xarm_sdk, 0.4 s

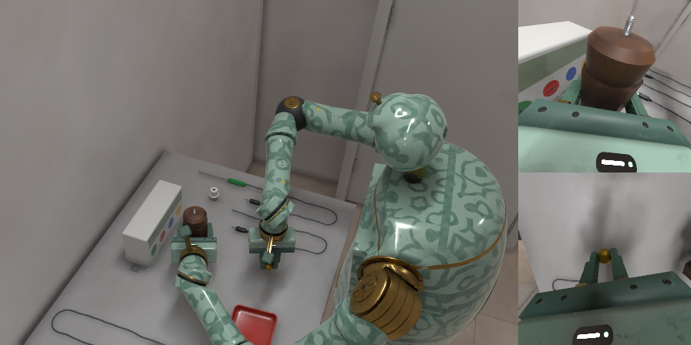R 330 6 46, 0 0 -100, 93 38 0, 22. L 542 -16 74, 34 -90 -26, -94 -35 0, 62. Base. Camera 155 862 1199, 18 -70 -69, -95 -31 6
right.set_servo_cartesian([330.4, 6.0, 45.6, -179.8, 0.0, 112.0])
right.set_gripper_position(172)
left.set_servo_cartesian([542.0, -16.2, 73.6, -180.0, -74.8, -69.4])
left.set_gripper_position(482)
base.move(0.0, 0.0, 0.0)

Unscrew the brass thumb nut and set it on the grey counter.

right.set_servo_cartesian([327.9, 5.6, 14.3, -179.8, 0.0, 109.5])
right.set_gripper_position(0)
left.set_servo_cartesian([542.3, -16.1, 71.3, -179.2, -74.8, -70.1])
left.set_gripper_position(404)
base.move(0.2, 0.0, 0.0)
